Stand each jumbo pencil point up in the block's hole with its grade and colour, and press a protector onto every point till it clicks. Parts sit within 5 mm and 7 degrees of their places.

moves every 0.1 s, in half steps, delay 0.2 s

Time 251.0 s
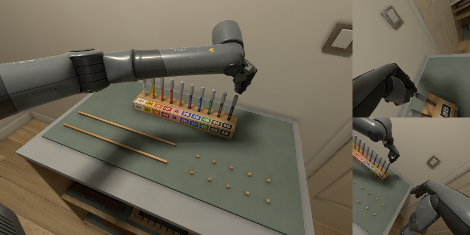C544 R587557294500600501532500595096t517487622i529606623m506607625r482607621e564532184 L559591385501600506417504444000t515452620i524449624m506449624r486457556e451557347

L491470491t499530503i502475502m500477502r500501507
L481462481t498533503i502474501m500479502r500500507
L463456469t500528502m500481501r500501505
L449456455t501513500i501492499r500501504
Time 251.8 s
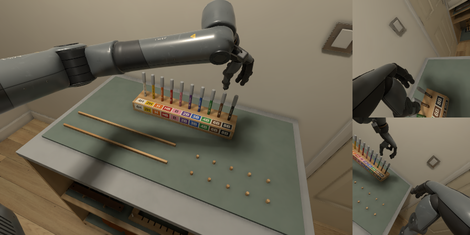C544 R587557294500600501532500595096t517487622i529606623m506607625r482607621e564532184 L546576373502600507417505444048t515485623i526421625m506421626r487460567e436556354

L458480462
L474488476i500501499m500501500
L488494488
hold
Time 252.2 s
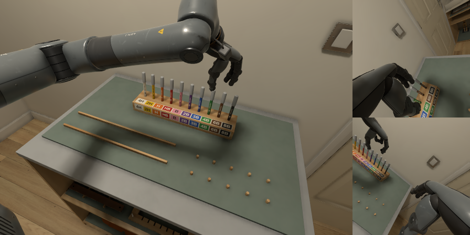C544 R587557293500600501532500595096t517487622i529606623m506607625r482607621e564532184 L535571364502600507417505444047t516485623i526422625m506422625r487460567e428557355

hold
hold
hold
hold
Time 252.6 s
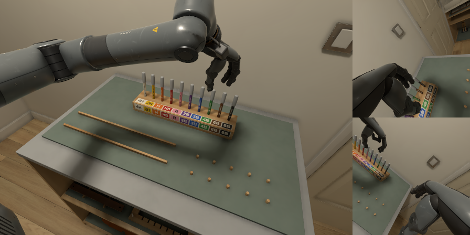C544 R587557294500600501532500595096t517487622i529606623m506607625r482607621e564532184 L534571363501600507417505444045t516484623i526422624m506423625r487460567e428556355

hold
hold
hold
hold
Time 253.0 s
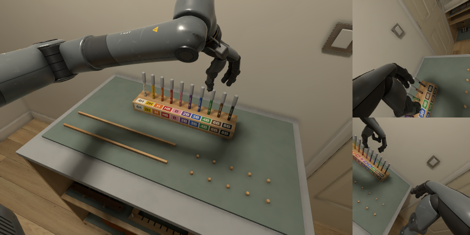C544 R587557293500600501532500595096t517487622i529606623m506607625r482607621e564532184 L534571363501600507417504444045t516484623i526422624m506423625r487460567e428556355

hold
hold
hold
hold
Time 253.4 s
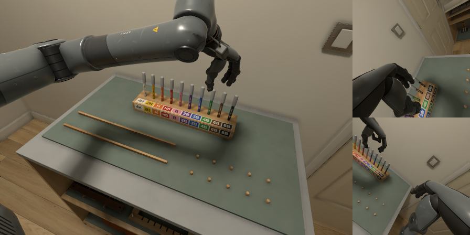C544 R587557293500600501532500595096t517487622i529606623m506607625r482607621e564532184 L534571363501600507417504444045t516484623i526422624m506423625r487460567e428556355

done
